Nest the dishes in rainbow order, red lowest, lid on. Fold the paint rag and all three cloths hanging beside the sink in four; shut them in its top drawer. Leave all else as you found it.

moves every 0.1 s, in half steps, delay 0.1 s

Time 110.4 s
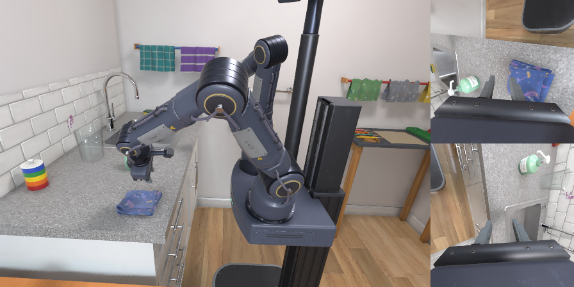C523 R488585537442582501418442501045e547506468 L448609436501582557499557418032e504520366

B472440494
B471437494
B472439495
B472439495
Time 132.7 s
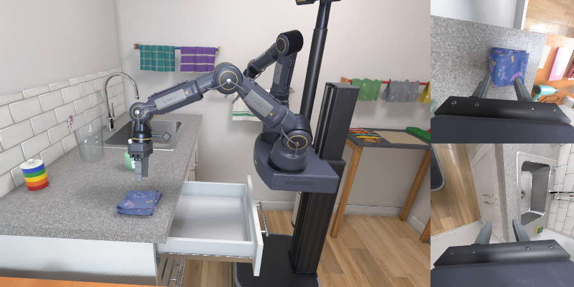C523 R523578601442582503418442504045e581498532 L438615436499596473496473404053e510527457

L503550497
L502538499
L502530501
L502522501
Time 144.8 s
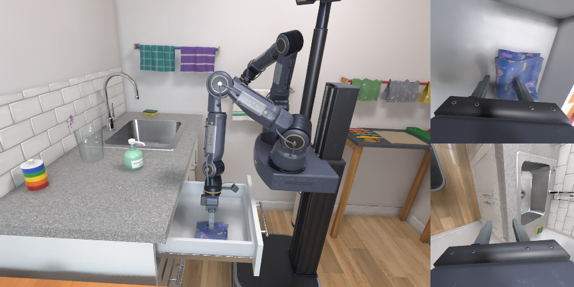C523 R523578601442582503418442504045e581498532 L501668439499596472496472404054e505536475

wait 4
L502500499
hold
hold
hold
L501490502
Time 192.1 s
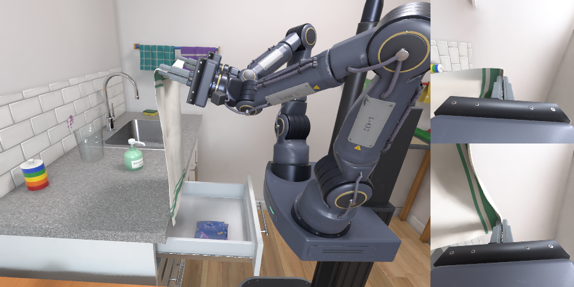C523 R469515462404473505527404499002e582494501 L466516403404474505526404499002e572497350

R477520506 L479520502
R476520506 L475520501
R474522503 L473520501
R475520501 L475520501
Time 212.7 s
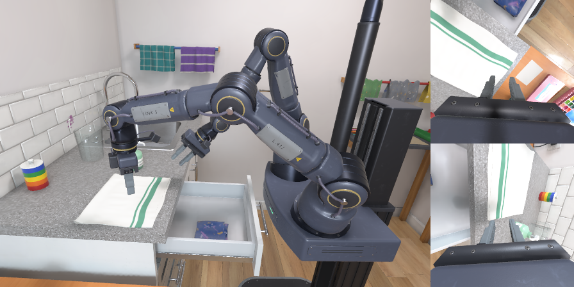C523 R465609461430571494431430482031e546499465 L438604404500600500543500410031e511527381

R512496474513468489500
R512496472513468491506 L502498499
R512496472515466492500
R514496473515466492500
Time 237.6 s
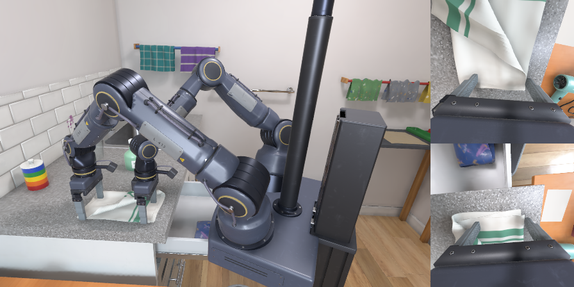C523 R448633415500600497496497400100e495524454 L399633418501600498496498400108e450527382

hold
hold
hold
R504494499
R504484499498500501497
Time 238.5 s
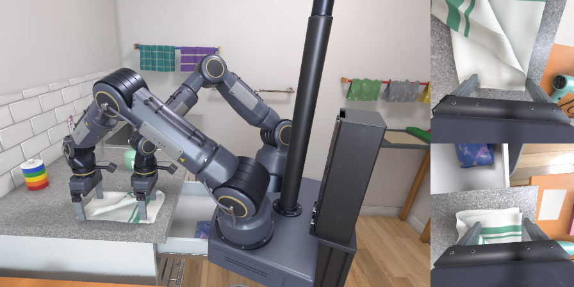C523 R448628414500600496496496400095e497521455 L399633418501600498496498400108e450527382

R489468559502478501495
R484478577502470501495
R477486581502468501495
R471488579504468501495
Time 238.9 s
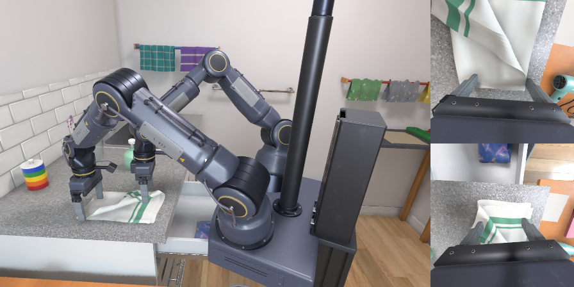C523 R445621425500600498512498401085e500519464 L399633418501600498496498400108e450527382

R468496568504468501495
R464504562502470501495
R465508550500474500495
R471508537500480500495
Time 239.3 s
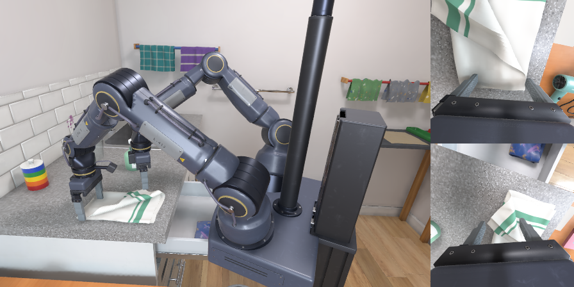C523 R439620439500600499532500405075e498522472 L399633418501600498496498400108e450527382

R479506523502486501495
R487504517502490501495
R493502509500496500495
R499500502500500500495
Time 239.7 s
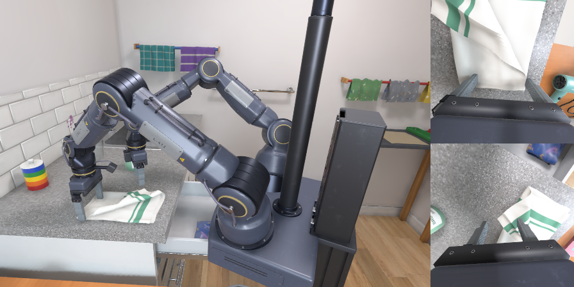C523 R432621447500600500546500411065e496526475 L399633418501600498496498400108e450527382

R502498499500500500495e498506506
R504498501499500502495
R504500501500500500495
R502498501500500500495
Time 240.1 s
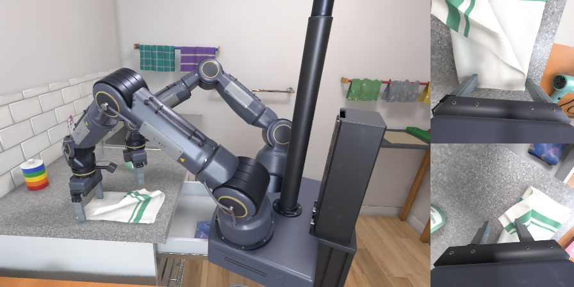C523 R432622447500600500546500411055e495527476 L399633418501600498496498400108e450527382

R502498499500500500495
R502498501500500500495
R502500501500500500495
R502500501500500500495
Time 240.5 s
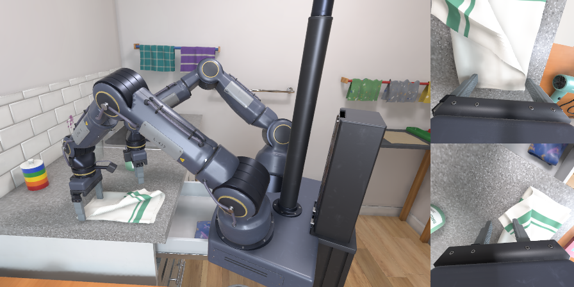C523 R432622447500600500546500411045e495527476 L399633418501600498496498400108e450527382

R502500501500498500500
R502500501500494500500
R504500499499486502500
R504502499499480502500
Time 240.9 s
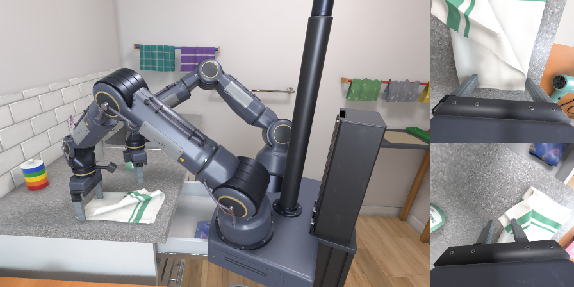C523 R432622447500600500548499412040e495527476 L399633418501600498496498400108e450527382

R504504499500476500500
R504506499500470500500
R504506499500466500500
R504506501500466500503
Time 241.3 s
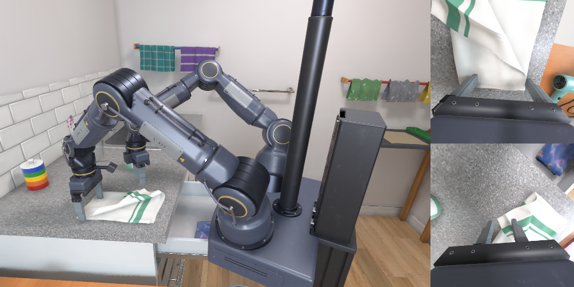C523 R432623447500600499563499422040e495528478 L399633418501600498496498400108e450527382

R504506499500466500500
R504506499500464500500
R506508500501464502500
R506506500499466502500
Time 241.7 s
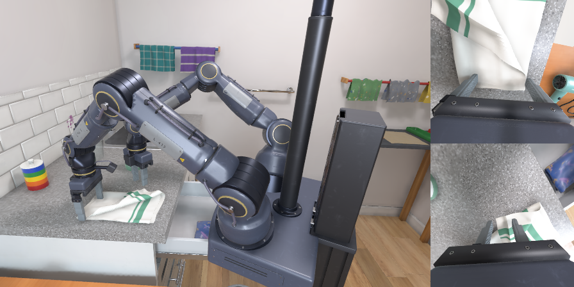C523 R433625447500600500581499442043e494530479 L399633418501600498496498400108e450527382

R504506499500466500500
R504506499500466500500
R504506499500470500500
R504504499500476500500
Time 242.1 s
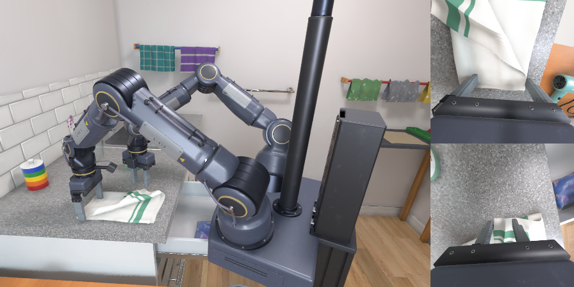C523 R433626446500600500593500464043e494531481 L399633418501600498496498400108e450527382

R502508499500482500500
R502510501500490500500
R502514501
R502516501499498502500
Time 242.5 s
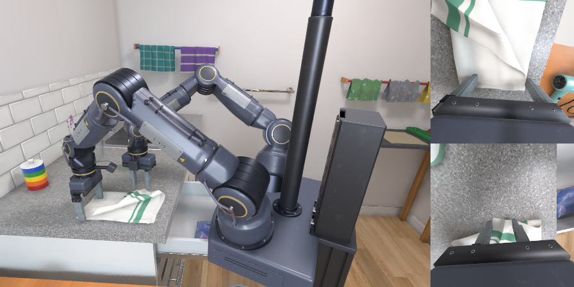C523 R434628446500600500597500477043e493532482 L399633418501600498496498400108e450527382

R502520499
R504520501
R502518501
R502516501
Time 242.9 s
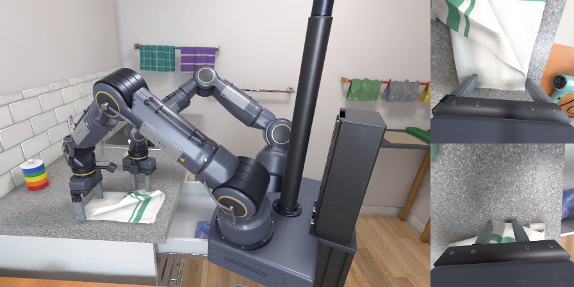C523 R434632446500600499598500479043e492534482 L399633418501600498496498400108e450527382

R502510499
hold
hold
R504506499500500500495
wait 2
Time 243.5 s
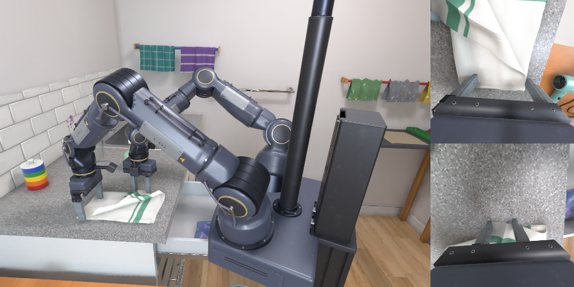C523 R433634446500600499598500478043e491535482 L399633418500600497496497400108e450527382

hold
hold
R502506501
R502504501500500500496
hold
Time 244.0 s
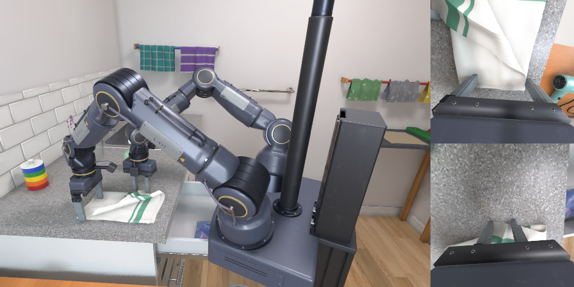C523 R433634446500600499598500478039e491535482 L399633418500600498496498400108e450527382

hold
hold
R504504501502500499496
hold
R504504499500500500500
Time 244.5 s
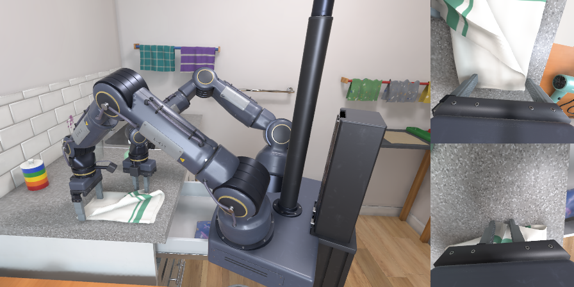C523 R433634446500600499598500478031e491535482 L399633418501600498496498400108e450527382

hold
R504504501500500500496
hold
hold
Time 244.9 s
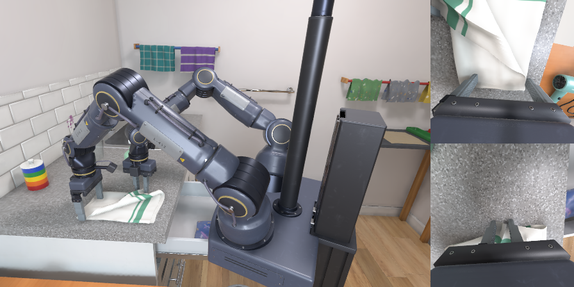C523 R433634446500600499598500478027e491535482 L399633418501600497496498400108e450527382

hold
R504504501500500500496
hold
hold
hold
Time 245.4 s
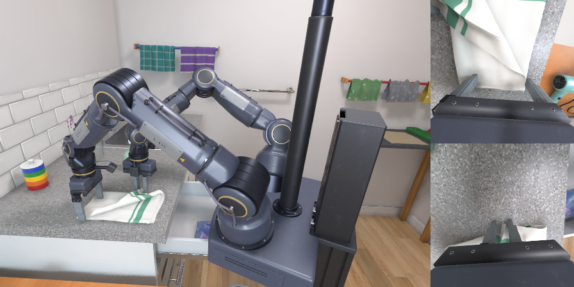C523 R433634446500600499598500478023e491535482 L399633418501600498496498400108e450527382

R504504501500500500495
hold
hold
hold
R504504499502500499497
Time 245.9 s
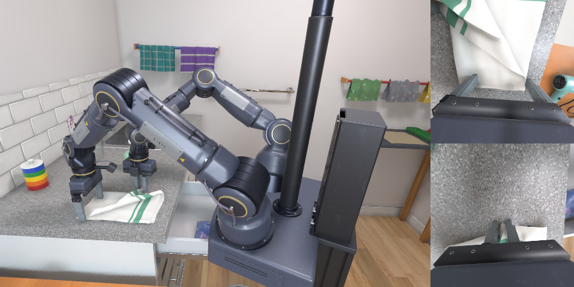C523 R433634446499600499598500478018e491535482 L399633418501600498496498400108e450527382

hold
hold
hold
R502504501500500500495
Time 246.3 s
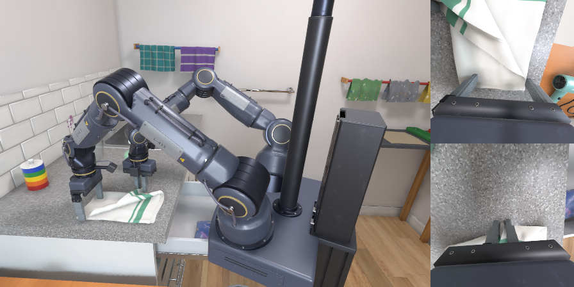C523 R433634446500600500598500479015e491535481 L399633418501600497496498400108e450527382

hold
hold
hold
R504504501500500500497
hold
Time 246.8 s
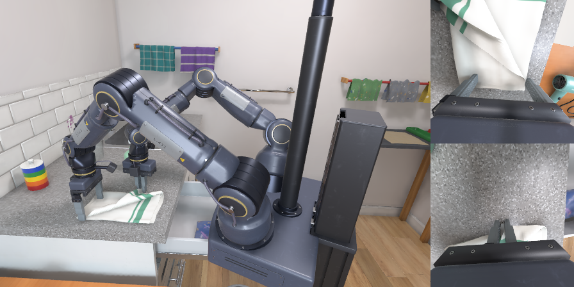C523 R433634446500600500598500479010e491535481 L399633418501600497496497400108e450527382

R504504499500500500497
hold
hold
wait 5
R504498499500504500500
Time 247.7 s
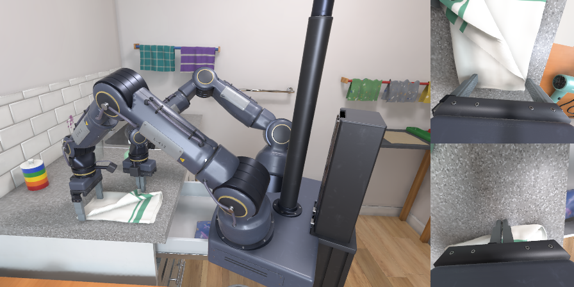C523 R433634446499600500598500479003e491535481 L399633418501600497496498400108e450527382

R505492497500510500500
R505482495500516500500
R506474493500520500500
R509474492500522500500
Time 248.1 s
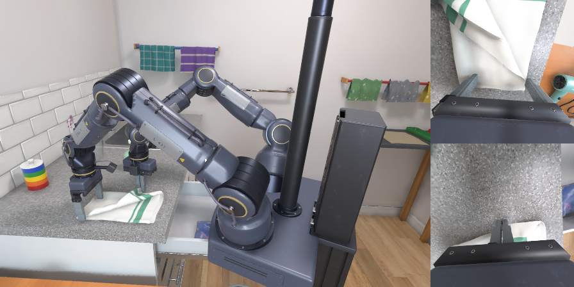C523 R434632446500600500596500472003e492534481 L399633418501600498496498400108e450527382

R509478490500524500500
R509480490500524500500
R509482490500524500500
R512484487500526500500e504492495
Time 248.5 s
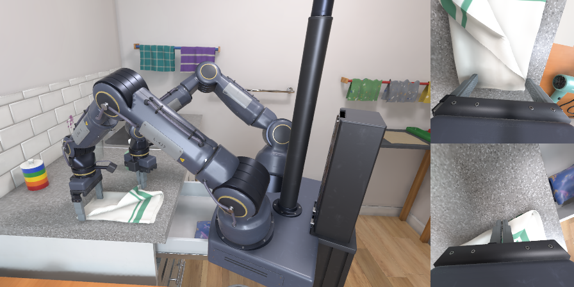C523 R435627443500600500589500454003e494530479 L399633418501600497496498400108e450527382

R513484483500526500500
R513484483500526500500
R513484483500524500500
R514486481498524499500
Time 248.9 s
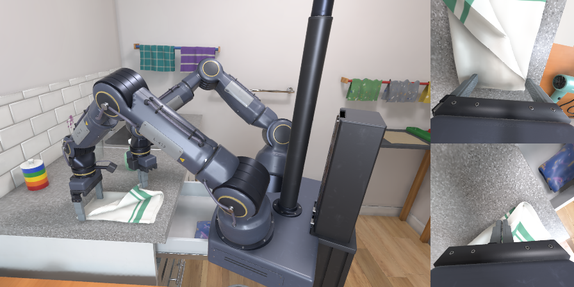C523 R438624440500600500578500438003e495527477 L399633418501600497496497400108e450527382

R516488482498524499500
R516488482500526500500
R514488479500524500500
R517492478500524500500
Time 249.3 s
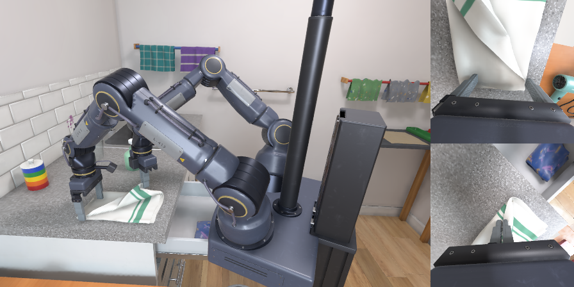C523 R440621436500600500565500424003e497524474 L399633418501600497496498400108e450527382

R516494480500524500500
R516494480500526500500
R517494478500526500500
R517496478500524500500
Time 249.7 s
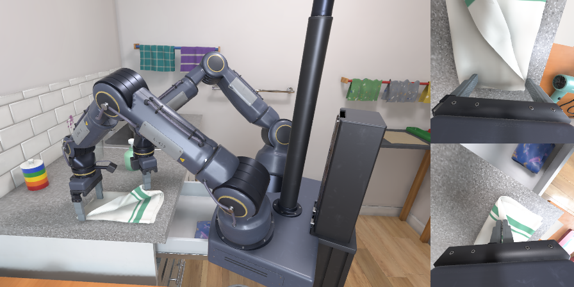C523 R443620431500600500550500414003e498521470 L399633418501600497496498400108e450527382

R517498478500524500500
R516500480500526500500
R516500480500524500500
R516502480500524500500
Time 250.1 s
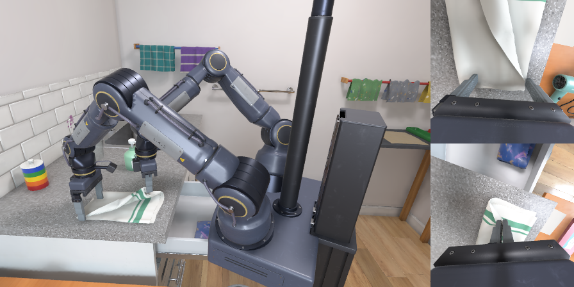C523 R446620426500600500534500406003e500519466 L399633418501600498496498400108e450527382

R516504480500524500500
R516506482500524500500
R516506482498524499500
R513508483498526499500
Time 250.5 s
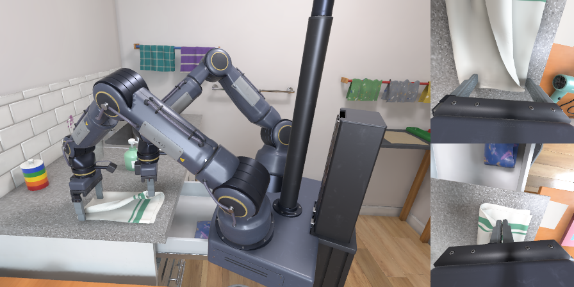C523 R449621422500600500516500401003e501518462 L399633418501600498496498400108e450527382

R513508485500526500500
R513510485500524500500
R512510487500524500500
R510512488500524500500
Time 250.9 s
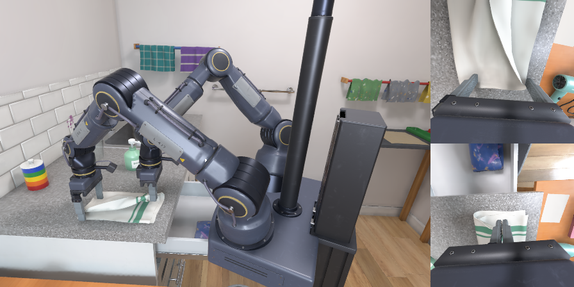C523 R452624419500600500497500400003e501517458 L399633418501600498496498400108e450527382

R509514490500524500500
R509518492500520500500
R509520492500516500500
R508520494500510500500
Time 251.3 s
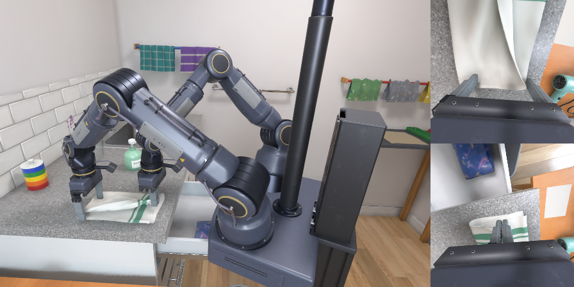C523 R453627416500600500481500402003e501518454 L399633418501600498496498400108e450527382

R505518495
R505510497
hold
hold
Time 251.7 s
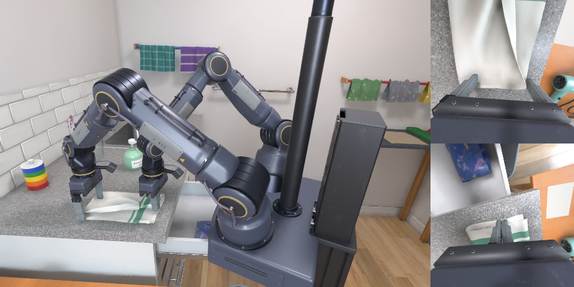C523 R454631416500600500478500402003e499519452 L399633418501600498496498400108e450527382

hold
R499500496498498501511
R497502489496496501525
R498502485496496501500
R498502485496496501529
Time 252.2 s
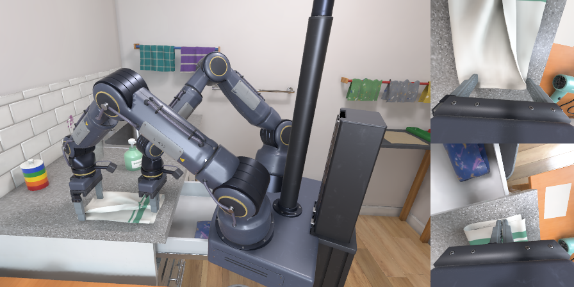C523 R453631414500600498480498402003e499520452 L399633418501600498496498400108e450527382

R494502484496494501500
R492500483498494499516
R491500479498494499500
R492500477498494501500
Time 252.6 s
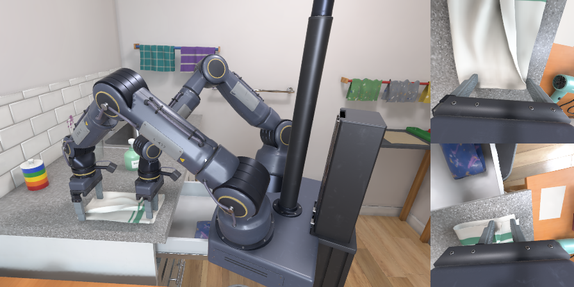C523 R451631410500600496484496401034e497522451 L399633418501600498496498400108e450527382

R493500479498494501500
R495500480499494502503
R496498478
R497498474500498500500
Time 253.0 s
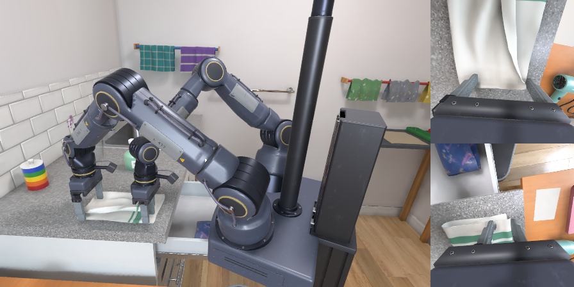C523 R450632405499600495488495401037e496524449 L399633418501600498496498400108e450527382

R499498473
R501500473
R501498473
R501494475500500500504
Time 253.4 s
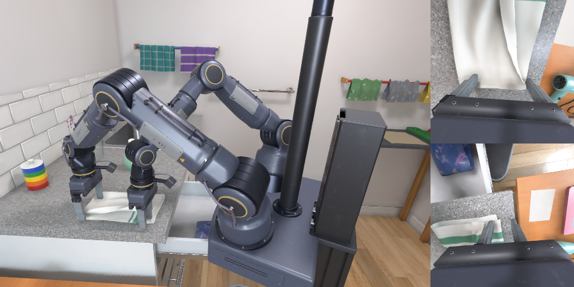C523 R449632400500600495489495401037e495525445 L399633418501600498496498400108e450527382

R502486480
R502476486500500500507
R502462492
R501454496
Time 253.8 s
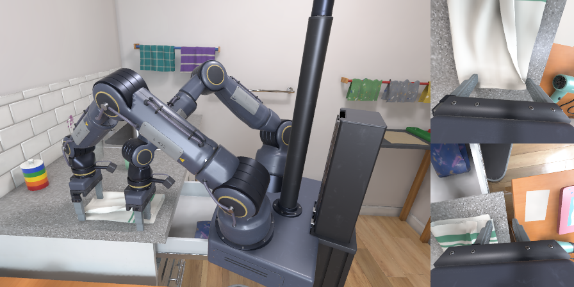C523 R449628395500600495489495401044e496525443 L399633418501600498496498400108e450527382

R502460499
R502472499
R502486501
hold
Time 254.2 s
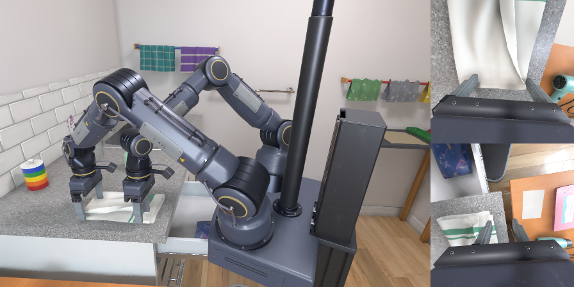C523 R449621395500600495489495401044e498522443 L399633418501600498496498400108e450527382

hold
R501500511
R500500521499500502495
R500500535499498502500e496496530
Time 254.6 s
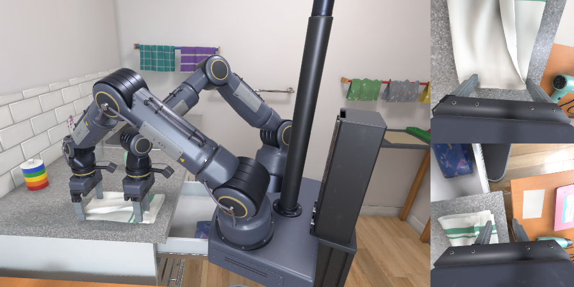C523 R449621396500600495489495401044e499522444 L399633418501600498496498400108e450527382

R499500548500496500500
R497500562500496500500
R495500576502494501495
R495502582502494501500
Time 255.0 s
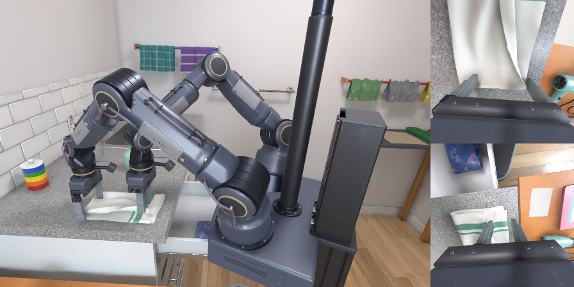C523 R448621407500600495492495400035e498520451 L399633418501600498496498400108e450527382

R494502579502494501495
R495506567
R497512553502498501495
R499522541
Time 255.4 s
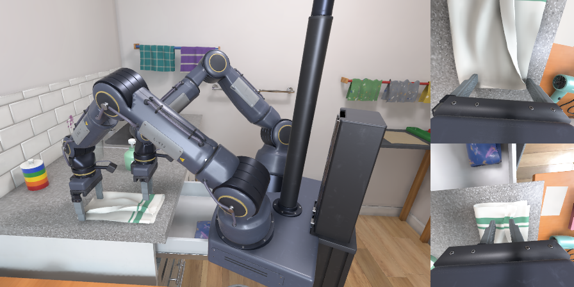C523 R446622423499600496495496400025e499519461 L399633418501600498496498400108e450527382

R501528527500500500495
R502526515
R502522509500500500495
R503520505
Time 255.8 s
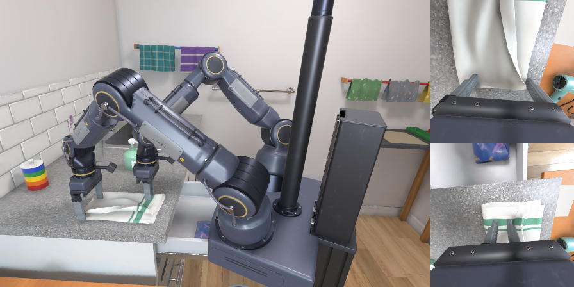C523 R446628428500600496495496400015e498521464 L399633418501600498496498400108e450527382

R503520503
R502520501
R502516501
R502508501
